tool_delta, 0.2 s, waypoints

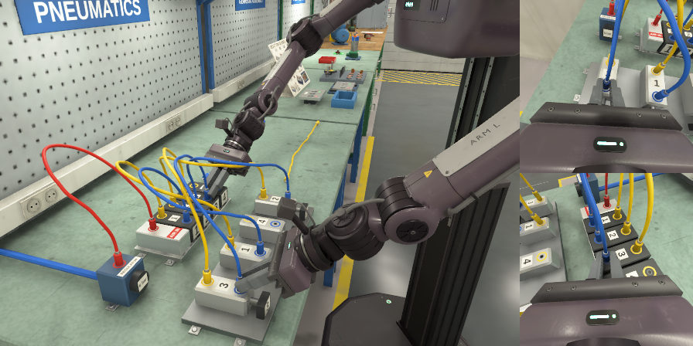R -126 440 810, -46 58 -67, -82 -1 57, 12. L -26 437 488, -80 58 15, 19 1 98, 12. Base. Camera 510, 0 43 90, 100 0 0

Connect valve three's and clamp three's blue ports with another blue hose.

R478502505500492499488 L479501506500493500488 B500500500
